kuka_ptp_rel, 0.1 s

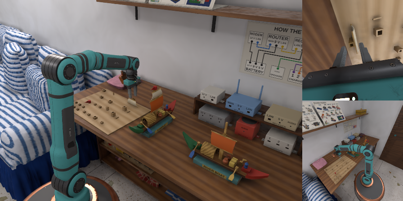R joints -13 3 107 0 70 -77, 654 141 863, 0 0 -100, -100 0 0, 36. Base. Camera -299 -938 1609, 63 61 -48, 69 -73 -1

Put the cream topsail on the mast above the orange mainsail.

PTP_REL {A1 0.03, A2 0.05, A3 -0.03, A4 0.00, A5 -0.01, A6 -0.03}
